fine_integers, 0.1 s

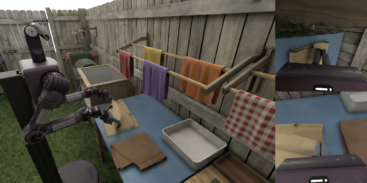R 411 -253 107, 72 -16 -67, -22 -98 0, 2. L 606 170 59, 76 -16 -63, 61 -13 78, 7. Base. Camera -55 -1045 811, 58 69 -44, 76 -65 -1
41122,-25344,10683,27778,-3023,12296,221,60641,17027,5866,18270,14813,7100,742,0,0,0

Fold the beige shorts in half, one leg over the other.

43196,-25891,13563,27657,-3018,12543,0,61014,16881,7001,18343,14874,7029,619,13,-5,0
